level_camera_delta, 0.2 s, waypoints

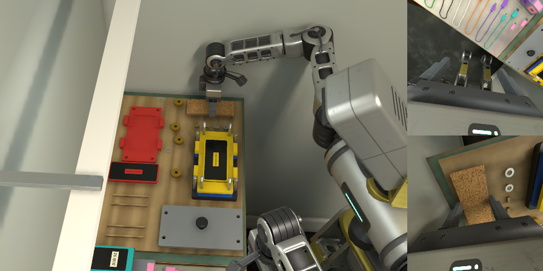R 78 1249 1185, 0 100 0, -4 0 -100, 61. L 164 1028 487, 0 100 0, -31 0 95, 110. Base. Camera 2103, 3 76 65, 100 -4 0

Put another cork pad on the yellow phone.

R500498500500500500490 B500500500
